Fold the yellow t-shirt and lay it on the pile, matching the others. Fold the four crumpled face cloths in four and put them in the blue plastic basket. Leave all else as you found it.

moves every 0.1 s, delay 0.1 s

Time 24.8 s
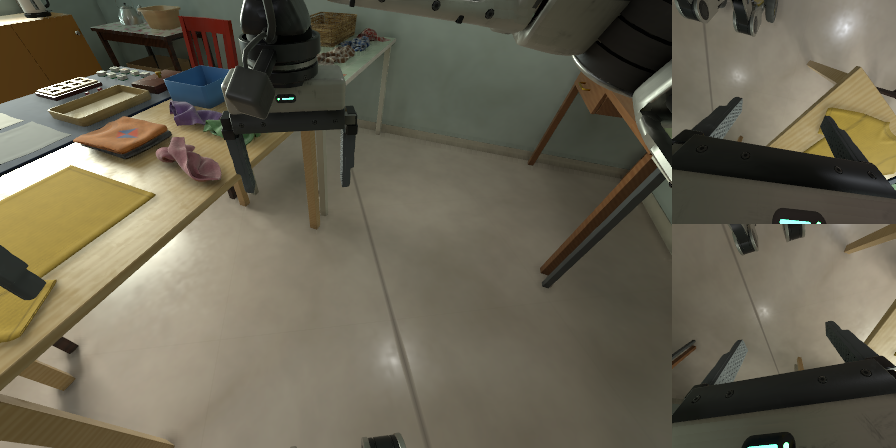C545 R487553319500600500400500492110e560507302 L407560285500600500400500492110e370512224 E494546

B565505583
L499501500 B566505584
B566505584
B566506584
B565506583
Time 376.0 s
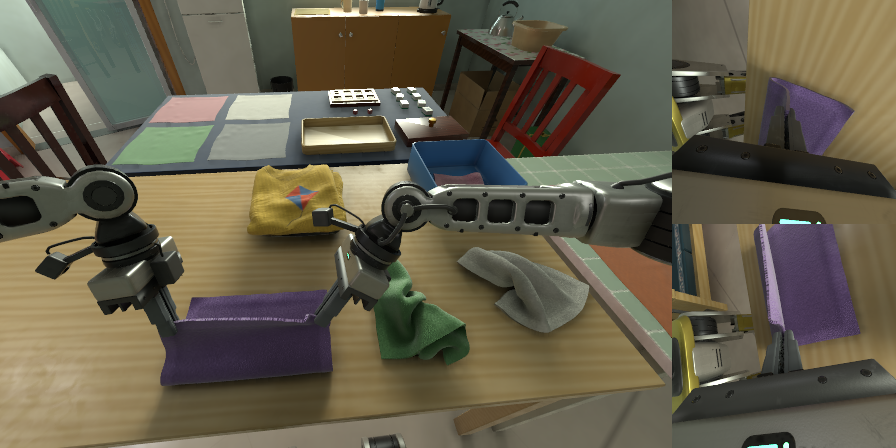C545 R492601296446576464494540592003e591549297 L437601293513591461494540592002e379534266 E494546

R499510515497499498500 L498511515497500500500
R499509513498500498500 L498509514498500500500
R499507511498500498500 L499507511498500500500
R500505508 L499505508
R500503505 L500502504
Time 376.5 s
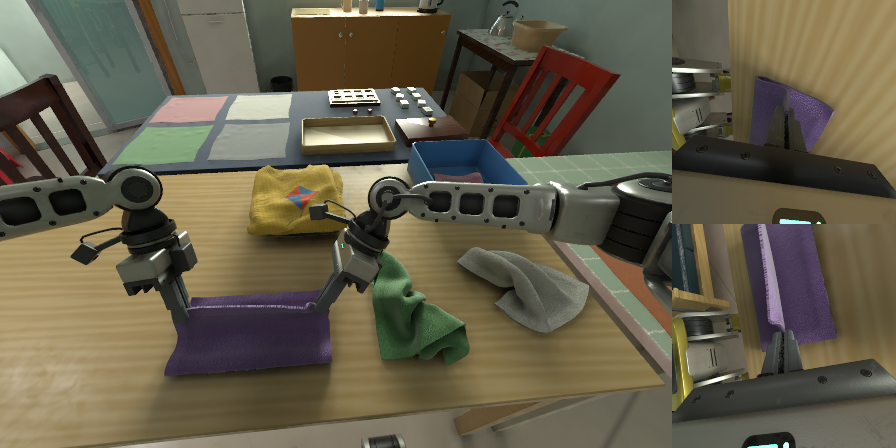C545 R492606304449575459495545589003e585552299 L436606301514589456494545589002e384537272 E494546

hold
L500500500
hold
L500500500499500500500
hold
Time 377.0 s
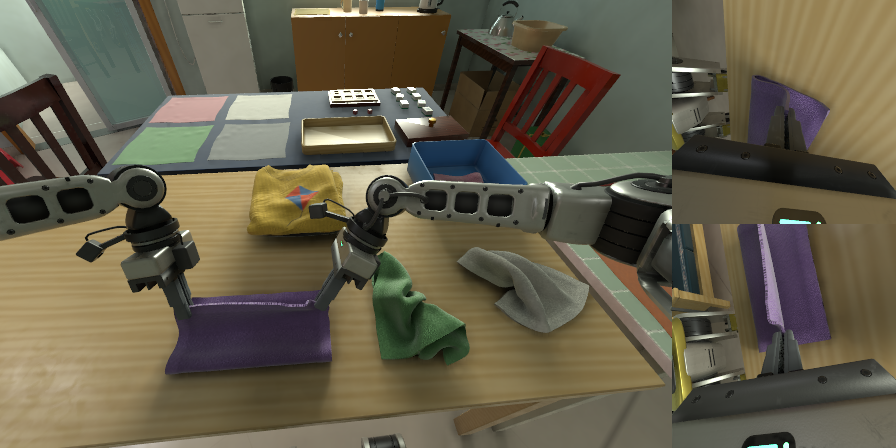C545 R492607305449576459495545589003e585552300 L436607302514589456494545589002e384538273 E494546

hold
hold
R500502502499499499500 L499502502499500500500
R500504504498499499500 L498505505498500500500
R499506507496500499500 L498507508497500500500
R498507508496500499500 L498508509496500500500
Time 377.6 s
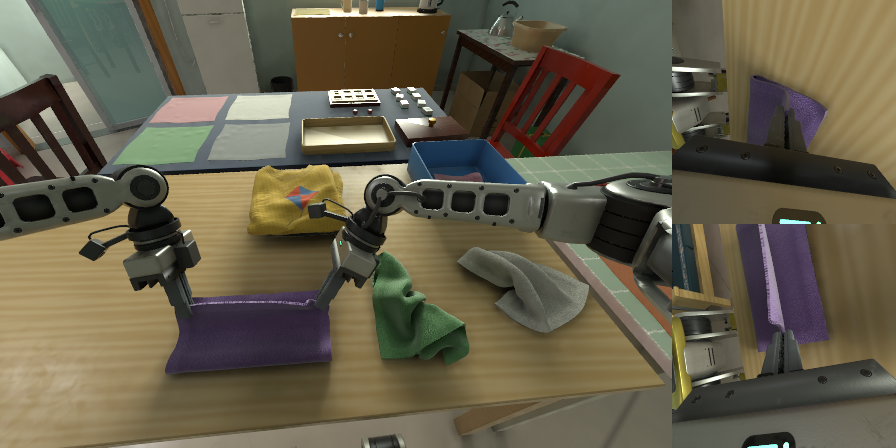C545 R492608306450575457494546588003e584553300 L436608303514588454494547588002e385538274 E494546

R498508509496499499500 L498509510496501500500
R499507509496500499500 L498509510497501500500
R499506507497500499500 L498507508497500500500
R500504505 L499505506
R500502503499500500500 L500502503499500500500
